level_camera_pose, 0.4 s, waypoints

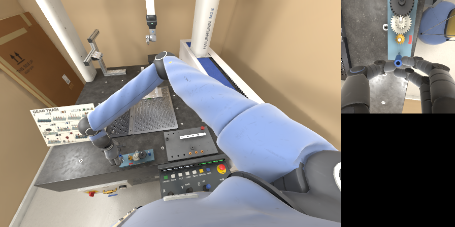R -340 788 307, -1 100 6, 21 6 -98, 1, tips 0 -16 159, 15 16 161, -15 0 156. Base. Camera 873, 0 75 66, 100 0 0
R415697327499600506521506402001t500500500i500500500m500500500 B500500500

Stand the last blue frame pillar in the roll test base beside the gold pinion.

R415707327499600506521506402000t500508495i500490496
